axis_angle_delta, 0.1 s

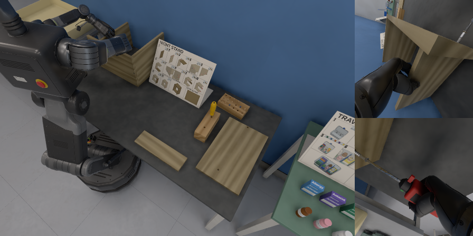R 334 196 95, 39 88 -26, -8 -25 -96, 1, tips 15 31 121, 22 54 123, 5 39 116, -12 49 119, -27 71 108. L 612 50 184, 48 -19 -86, 48 88 8, 9, tips 17 -35 124, 22 -60 125, 7 -58 125, -12 -55 122, -28 -56 109. Base. Camera -524 -725 1050, 55 14 -83, 24 -97 0

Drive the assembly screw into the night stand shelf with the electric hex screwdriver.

right position: 0.6 -0.3 0.1; rotation: 0.27 -0.75 0.60 0.3; gripper: 0.0; thumb: 0.4 3.8 -1.7; index: -0.1 -1.2 -0.4; middle: 0.0 -0.2 -0.2; ring: 0.0 -0.2 -0.1; little: 0.0 -0.1 0.0
left position: -0.1 0.0 0.0; rotation: 0.22 0.88 0.41 0.2; gripper: 0.0; thumb: 0.7 -5.0 -3.3; index: -0.2 2.8 -1.4; middle: -0.2 1.7 -0.9; ring: 0.1 0.8 -0.4; little: 0.0 0.0 0.0
base: 0.0 0.0 0.0
